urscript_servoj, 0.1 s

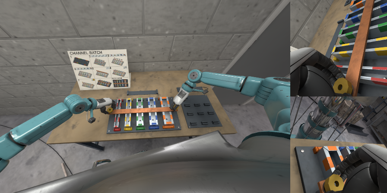R joints 54 61 -77 90 110 -69 -99, 354 -294 78, 0 0 -100, -42 91 0, 26, tips 15 24 124, 21 66 125, 4 66 125. L joints 46 42 -68 101 55 -47 -1, 443 125 78, 0 1 -100, -58 82 1, 26, tips 16 -26 124, 21 -67 125, 3 -67 125. Torso joints 399. Base. Head -15 55. Camera 110 -19 638, 55 -15 -82, -26 -97 0
servoj([0.9411, 1.0574, -1.3496, 1.5659, 1.9217, -1.2050, -1.7273]) # right
rq_move(185) # right
set_thumb([0.015, 0.024, 0.124]) # right
set_index([0.021, 0.066, 0.125]) # right
set_middle([0.004, 0.066, 0.125]) # right
servoj([0.8041, 0.7399, -1.1953, 1.7596, 0.9577, -0.8257, -0.0212]) # left
rq_move(186) # left
set_thumb([0.016, -0.026, 0.124]) # left
set_index([0.021, -0.067, 0.125]) # left
set_middle([0.003, -0.067, 0.125]) # left
set_torso([0.399])
set_base([0.000, 0.000, 0.0000])
set_head([-0.2612, 0.9606])

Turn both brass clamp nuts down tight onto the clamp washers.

servoj([0.8987, 1.1760, -1.3699, 1.6928, 1.9384, -0.9225, -1.4454]) # right
rq_move(223) # right
set_thumb([0.018, 0.050, 0.116]) # right
set_index([0.020, 0.051, 0.120]) # right
set_middle([0.005, 0.057, 0.122]) # right
servoj([0.9198, 0.7047, -1.2640, 1.5850, 1.4259, -0.8590, -0.6798]) # left
rq_move(224) # left
set_thumb([0.017, -0.051, 0.116]) # left
set_index([0.020, -0.052, 0.120]) # left
set_middle([0.004, -0.058, 0.122]) # left
set_torso([0.398])
set_base([0.000, 0.000, 0.0003])
